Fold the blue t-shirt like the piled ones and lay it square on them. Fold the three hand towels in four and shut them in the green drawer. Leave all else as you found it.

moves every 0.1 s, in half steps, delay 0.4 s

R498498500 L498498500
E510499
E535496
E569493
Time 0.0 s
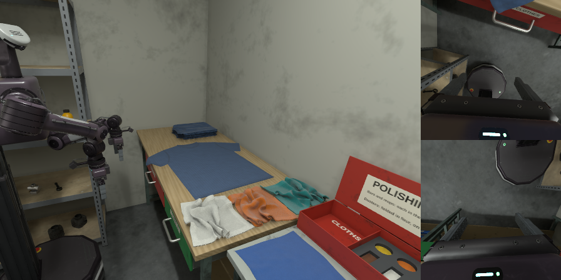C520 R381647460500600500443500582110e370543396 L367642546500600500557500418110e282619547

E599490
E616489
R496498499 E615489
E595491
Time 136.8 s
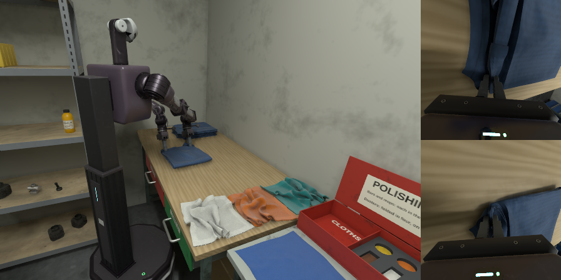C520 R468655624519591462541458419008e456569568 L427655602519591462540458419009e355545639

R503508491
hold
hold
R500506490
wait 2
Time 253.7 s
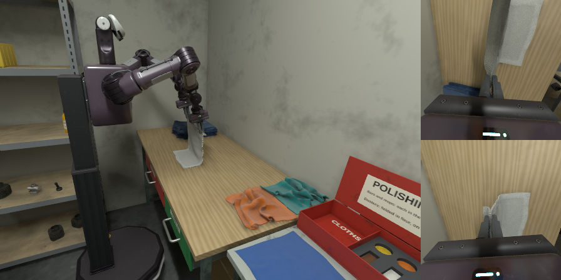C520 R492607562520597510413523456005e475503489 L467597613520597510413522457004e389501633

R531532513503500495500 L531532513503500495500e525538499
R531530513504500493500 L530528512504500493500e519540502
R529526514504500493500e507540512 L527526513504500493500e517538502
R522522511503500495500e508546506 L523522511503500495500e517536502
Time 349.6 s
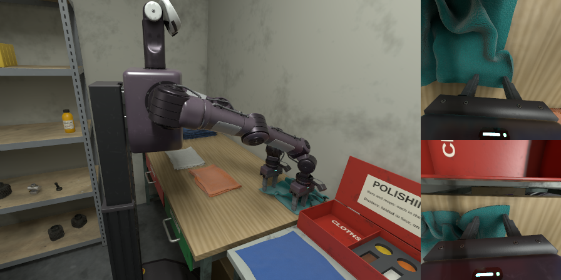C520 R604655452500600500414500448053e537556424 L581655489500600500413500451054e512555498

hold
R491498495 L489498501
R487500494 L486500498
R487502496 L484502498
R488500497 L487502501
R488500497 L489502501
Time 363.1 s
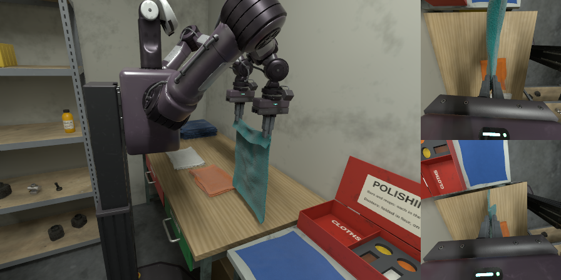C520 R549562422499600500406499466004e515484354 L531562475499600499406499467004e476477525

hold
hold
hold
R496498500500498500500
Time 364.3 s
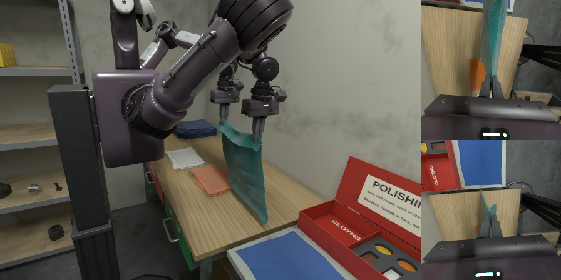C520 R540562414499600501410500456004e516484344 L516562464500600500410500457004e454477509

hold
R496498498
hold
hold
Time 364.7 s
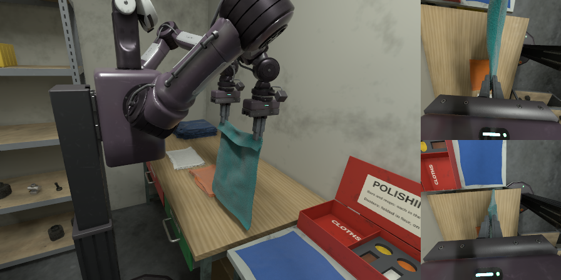C520 R541562415499600500410499456004e516484344 L517562465500600499410499457004e454478509

hold
hold
hold
hold
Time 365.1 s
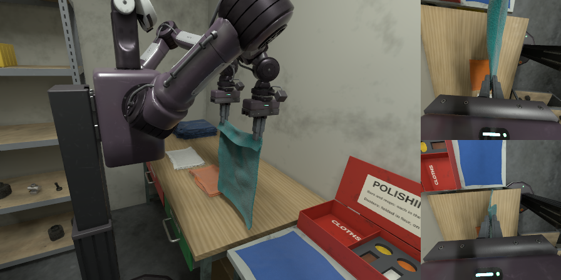C520 R541562415499600500410499456004e516484344 L517562465500600500410500457004e454477509

hold
hold
hold
hold
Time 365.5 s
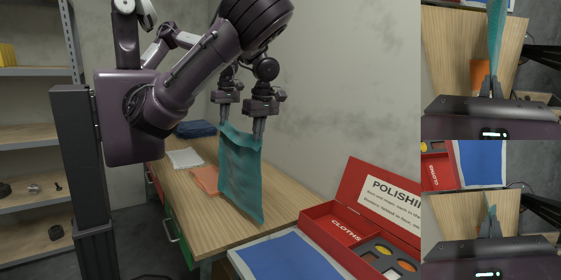C520 R541562415499600500410499456004e516484344 L517562465500600499410500457004e454478509

hold
hold
hold
hold
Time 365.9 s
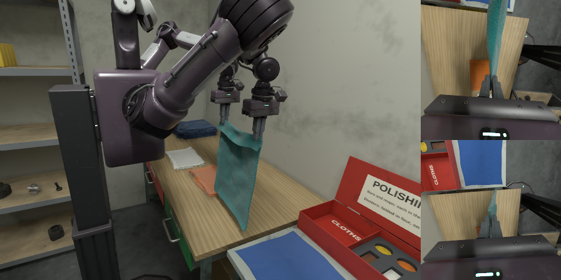C520 R541562415499600500410499456004e516484344 L517562465500600499410500457004e454478509

hold
hold
hold
hold
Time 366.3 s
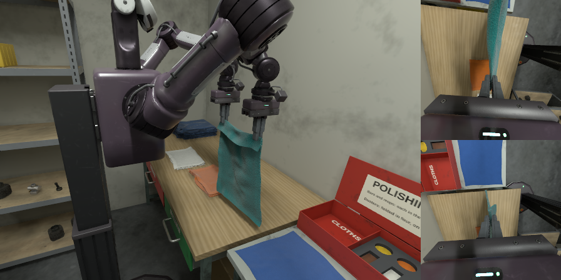C520 R541562415499600500410499456004e516484344 L517562465500600499410500457004e454478509

hold
hold
R494498499 L494498499
R491498500 L492498498
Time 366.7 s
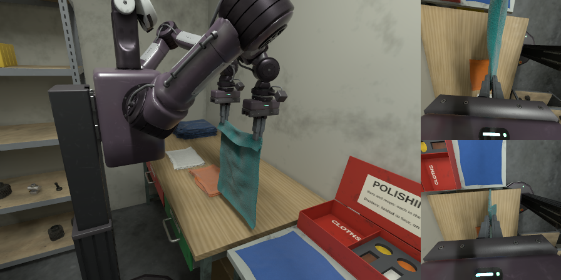C520 R541562415499600500410499456004e516484344 L517562465500600499410500457004e454478509

R487498498499500502500 L486498498499498502500
R484500497 L482500496
R478500494498498504500 L478500494498500504500
R477498493 L477500493498500504500
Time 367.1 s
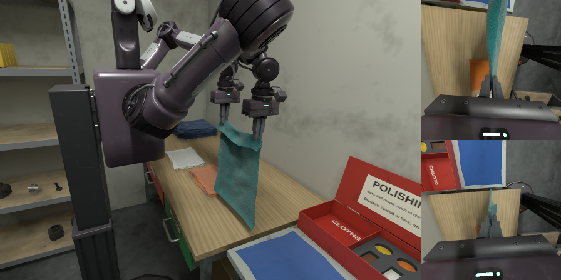C520 R540562415499600500410499456004e516484344 L516562465500600499410500457004e454478509

R475498492496498503500 L475500492498498504500
R474500494496500505500 L473500491498498504500
R474500494 L473500491497498505500
R475500492498498504500 L473500491497498505500
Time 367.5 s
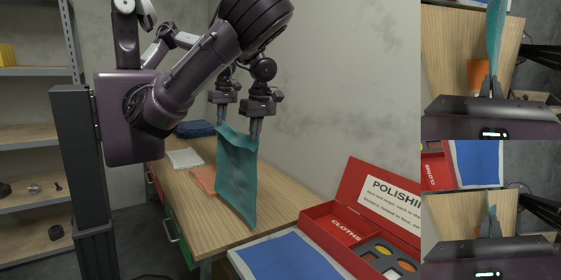C520 R537562414497600499410497456004e516484343 L513562464498600499410497457004e454478510

R474500490497498505500 L471502491
R472500489497500505500 L472502489498500504500
R470500488498500504500 L470502488497500505500
R470502488498500504500 L470502488497500505500
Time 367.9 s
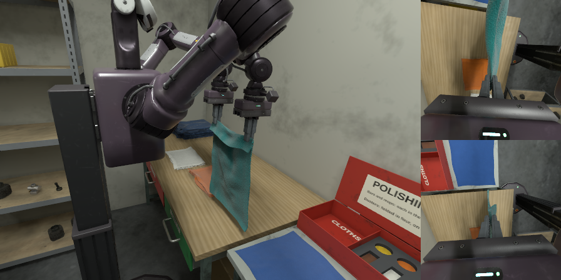C520 R532562412495600497410495456004e515484342 L508562462495600497411494456004e453478511

R470502488497500505500e495498493 L470502488e496500503
R470502488 L470502488498498504500e496500503
R474504490498500504500 L474502490497498505500
R478504491497500505500 L478504491497500505500
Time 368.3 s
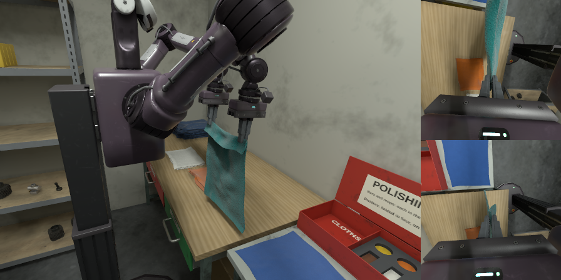C520 R527563409492600496411491456004e515485340 L502563459492600496411491456004e452479513

R485504495 L485506495
R492504498498500504500 L492506498498500504500
R496506500 L497506501
R499508502 L499508502
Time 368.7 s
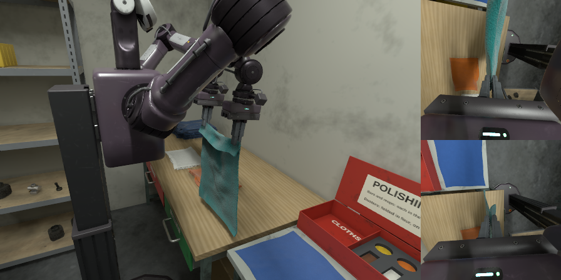C520 R522564407489599495411488456004e514486337 L497564456489599495411488455004e452479514

R503508504 L503508504
R506508505 L505510504
R507510508 L508510506
R507512508 L510510507
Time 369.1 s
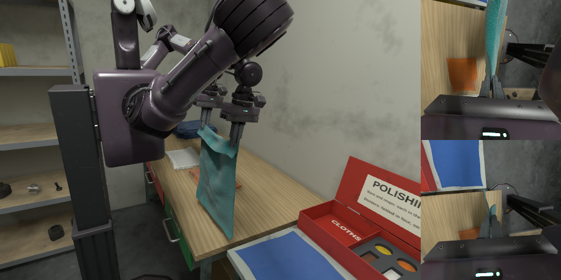C520 R521565406487599494411486456004e514487337 L496565456487599494411486456004e452480515

R510512507 L510512507
R512512508 L511512510
R515512510 L515512510
R521512512 L519514511
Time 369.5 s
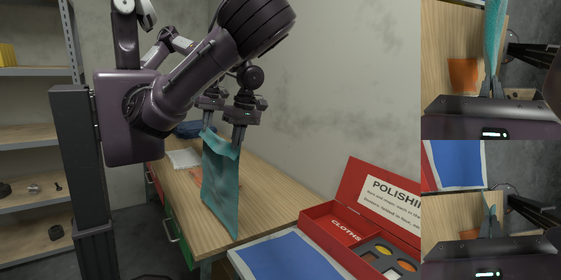C520 R523568407487599494411486456004e516487338 L498568457487599494411486456004e454481515

R523514513 L523516513
R524516514 L524516514
R524520514 L524520514
R524522514e513498528 L524524514e515506492
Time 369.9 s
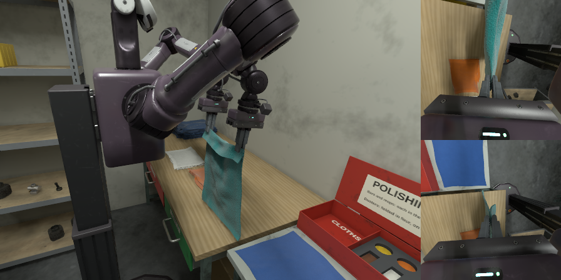C520 R526571409487599494411486456004e518488341 L502571458487599494411486456004e456482514

R526526515 L526526515
R528530516 L528528516
R530534517 L530534517
R532534517 L533536518
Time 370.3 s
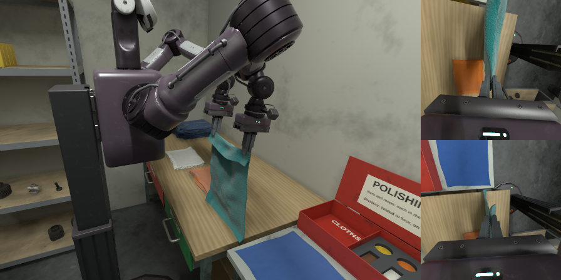C520 R533575412487599494411486456004e521488345 L508575461487599494411486456004e459484513

R532536517 L532536517
R532536517 L531536519
R532538517 L532538517498500499500
R532540517499498502500 L532540517497500501500
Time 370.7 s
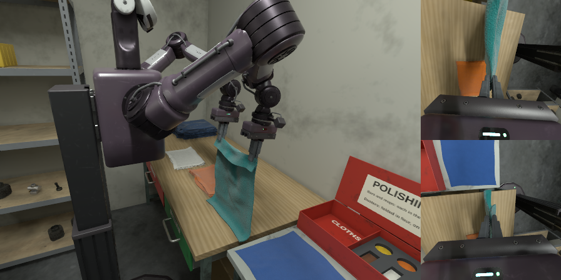C520 R539582416487599494411485456004e524489351 L515582465487599494411486456004e464487511

R533542518e529534541 L533544518
R535544519497500501500 L535544519499500502500
R534544517 L533544518499500502500
R532542517499500502500e521536539 L532542517499500502500
